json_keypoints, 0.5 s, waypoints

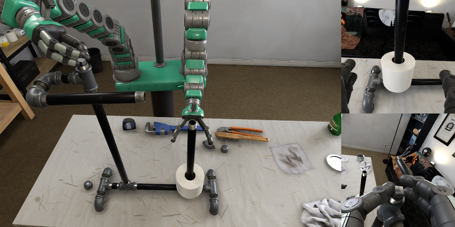R 787 -161 667, 55 76 -34, 82 -42 39, 9, tips 0 -13 145, 12 11 145, -12 14 146. L 696 126 223, 92 -13 -38, -14 -99 0, 126, tips 0 75 146, 12 -74 147, -12 -74 147. Camera 1261 40 925, -72 1 -70, 4 100 -4
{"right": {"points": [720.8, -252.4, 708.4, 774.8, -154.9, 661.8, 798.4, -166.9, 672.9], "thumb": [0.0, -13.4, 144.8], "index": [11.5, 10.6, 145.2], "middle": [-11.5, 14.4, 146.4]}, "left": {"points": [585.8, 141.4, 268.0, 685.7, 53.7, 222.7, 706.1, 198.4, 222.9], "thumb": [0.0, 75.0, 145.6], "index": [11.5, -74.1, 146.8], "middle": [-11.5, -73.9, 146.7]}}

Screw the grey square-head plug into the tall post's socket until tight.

{"right": {"points": [708.2, -240.3, 708.0, 778.8, -153.7, 663.2, 793.9, -164.3, 670.9], "thumb": [0.0, 6.9, 135.2], "index": [11.5, -3.1, 140.1], "middle": [-11.5, -4.9, 138.4]}, "left": {"points": [586.0, 140.4, 268.1, 685.8, 52.5, 222.7, 706.3, 197.2, 222.9], "thumb": [0.0, 74.9, 145.7], "index": [11.5, -73.5, 146.8], "middle": [-11.5, -73.5, 146.8]}}
